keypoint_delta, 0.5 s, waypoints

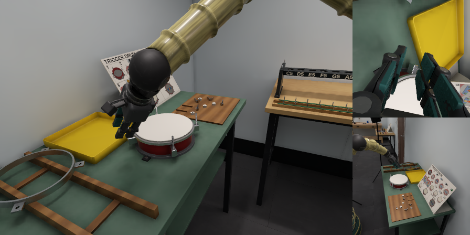R -166 286 537, -46 79 41, -28 -57 77, 27. Base. Camera 417, -3 44 90, 100 6 0

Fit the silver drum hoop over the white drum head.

R325496526559519378558572395 B500500500
